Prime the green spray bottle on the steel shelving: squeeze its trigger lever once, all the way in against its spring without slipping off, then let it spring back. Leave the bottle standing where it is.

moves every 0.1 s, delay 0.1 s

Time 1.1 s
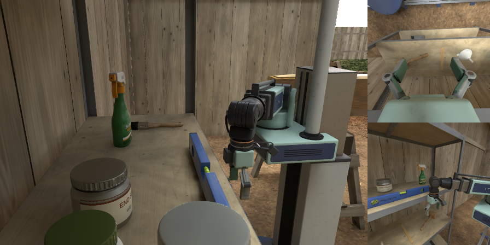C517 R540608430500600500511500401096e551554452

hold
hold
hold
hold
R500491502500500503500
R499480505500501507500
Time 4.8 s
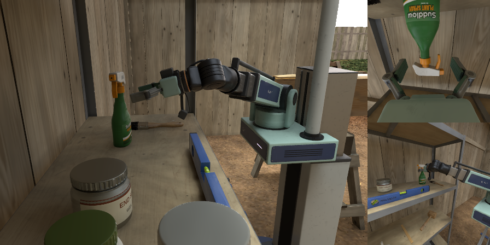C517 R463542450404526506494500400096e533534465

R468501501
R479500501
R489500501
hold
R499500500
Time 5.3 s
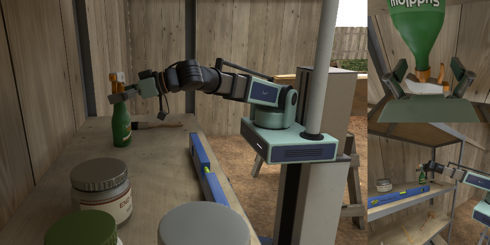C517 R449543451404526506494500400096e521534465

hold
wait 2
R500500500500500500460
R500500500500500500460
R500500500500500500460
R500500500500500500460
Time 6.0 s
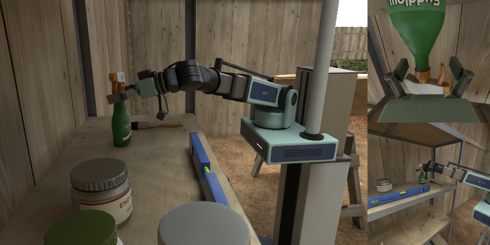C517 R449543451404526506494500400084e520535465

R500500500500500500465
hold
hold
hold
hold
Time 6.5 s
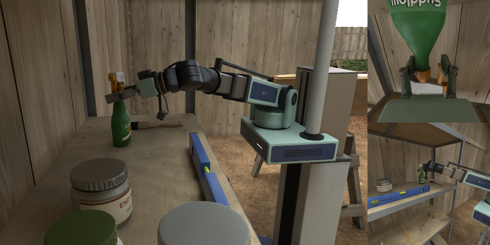C517 R449543451404526506494501400053e520535465

hold
hold
hold
R500500500499500500540
R500500500499500500540
R500500500499500500540
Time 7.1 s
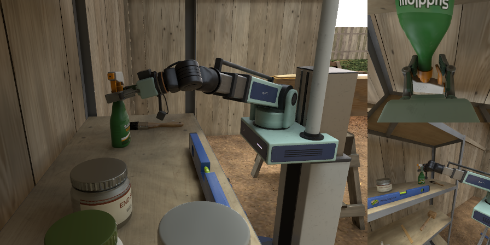C517 R449543451404526506494501400055e520535465

R500500500499500500533
R500500500
hold
hold
hold
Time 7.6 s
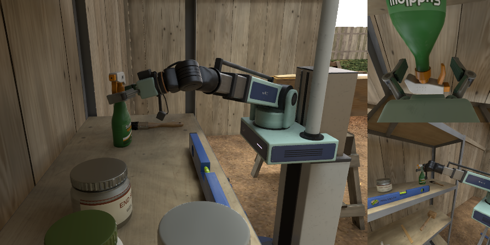C517 R449543451404526506494500400096e520535465

R506500500
R516500499
R531499498
R544497497
R555495497
R561494497
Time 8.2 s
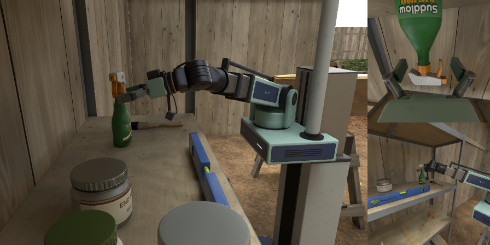C517 R460542450404526506494500400096e532534465

R562492497
R561490497
R554489497
R545491497
R530493498
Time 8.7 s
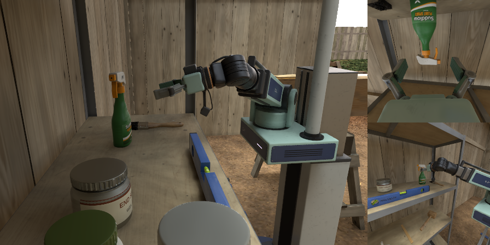C517 R486539449404526506494500400096e554532466

R516496499
hold
hold
hold
hold
hold
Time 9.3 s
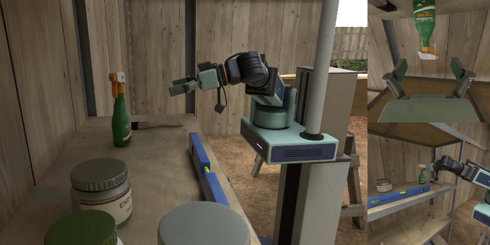C517 R491537448404526506494500400096e557531466

R500500499
hold
hold
hold
hold
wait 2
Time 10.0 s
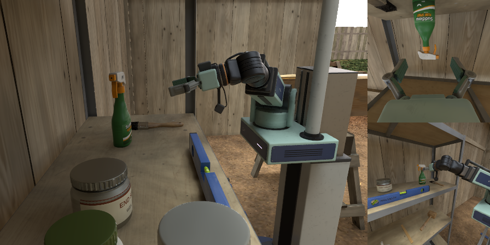C517 R491537448404526506494500400096e557531466

hold
hold
hold
hold
hold
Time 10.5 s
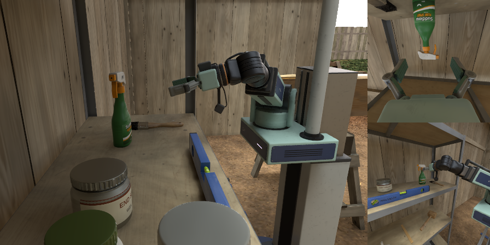C517 R491537448404526506494500400096e557531466

done
